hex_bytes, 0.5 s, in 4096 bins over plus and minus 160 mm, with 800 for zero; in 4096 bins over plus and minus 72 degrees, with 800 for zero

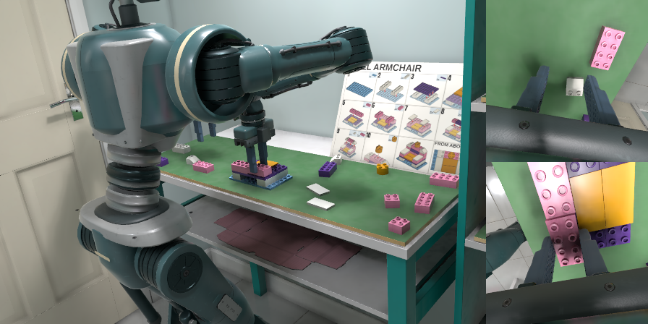R -15 461 1204, 0 100 0, 70 0 71, 30. L -170 426 1433, 0 100 0, -67 0 -74, 44. Base. Camera 531, -4 35 94, 99 12 0

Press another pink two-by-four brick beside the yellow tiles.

7FD7FA8CF800800800FED80080080080080080098C800800800
